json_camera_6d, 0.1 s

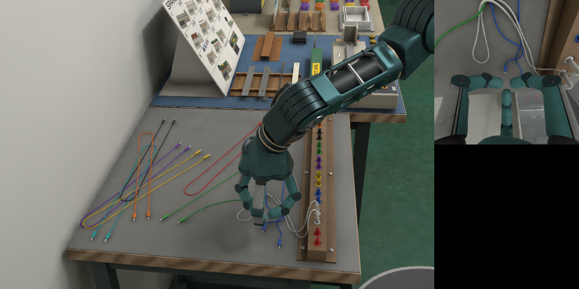R 86 138 968, -1 94 35, 69 26 -68, 14, tips 0 -16 136, 13 8 137, -13 8 136. Base. Camera 677, -6 -84 -54
{"arm": {"position": [0.086, 0.138, 0.968], "rotation": [0.728, -0.232, 0.645, 0.685, 0.257, -0.682], "gripper": 0.014, "thumb": [0.000, -0.016, 0.136], "index": [0.013, 0.008, 0.137], "middle": [-0.013, 0.008, 0.136]}, "base": [0.000, 0.000, 0.000]}

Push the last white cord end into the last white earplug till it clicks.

{"arm": {"position": [0.086, 0.152, 0.982], "rotation": [0.748, -0.225, 0.624, 0.663, 0.265, -0.700], "gripper": 0.014, "thumb": [0.000, -0.016, 0.137], "index": [0.014, 0.008, 0.137], "middle": [-0.014, 0.008, 0.137]}, "base": [0.000, 0.000, 0.000]}
